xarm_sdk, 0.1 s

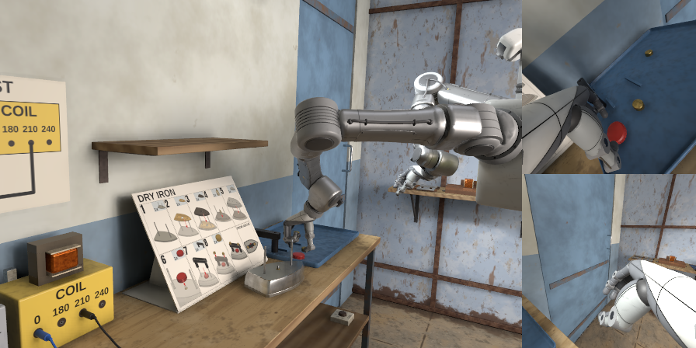R 501 -147 200, 60 12 -79, 53 -80 28, 32, tips 15 27 134, 26 75 135, 7 75 136, -11 43 71. L 568 332 35, 0 -1 -100, -99 -13 0, 31, tips 14 -18 124, 16 -83 124, 7 -47 81, -11 -43 71. Base. Camera -299 1240 448, 75 -64 -13, -65 -76 3
right.set_servo_cartesian([501.5, -147.3, 200.1, 160.4, -33.3, 44.5])
right.set_gripper_position(260)
right.move_thumb(14.6, 26.8, 134.3)
right.move_index(25.8, 74.7, 135.4)
right.move_middle(7.0, 74.8, 135.9)
right.move_ring(-11.1, 43.2, 71.0)
left.set_servo_cartesian([567.8, 331.5, 34.9, 179.8, -0.4, -82.6])
left.set_gripper_position(252)
left.move_thumb(14.2, -18.2, 123.6)
left.move_index(16.5, -83.3, 124.4)
left.move_middle(6.7, -46.9, 80.6)
left.move_ring(-10.6, -43.4, 71.3)
base.move(0.0, 0.0, 0.0)

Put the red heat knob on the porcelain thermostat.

right.set_servo_cartesian([501.6, -147.4, 200.0, 160.4, -33.2, 44.5])
right.set_gripper_position(264)
right.move_thumb(14.6, 26.6, 134.3)
right.move_index(25.8, 75.0, 135.5)
right.move_ring(-11.1, 43.4, 70.7)
left.set_servo_cartesian([568.3, 331.5, 23.8, 179.8, -0.4, -82.6])
left.set_gripper_position(251)
left.move_thumb(14.3, -18.1, 123.6)
left.move_index(16.5, -83.3, 124.3)
left.move_middle(6.7, -46.9, 80.7)
left.move_ring(-10.6, -43.4, 71.4)
base.move(0.1, 0.0, 0.0)
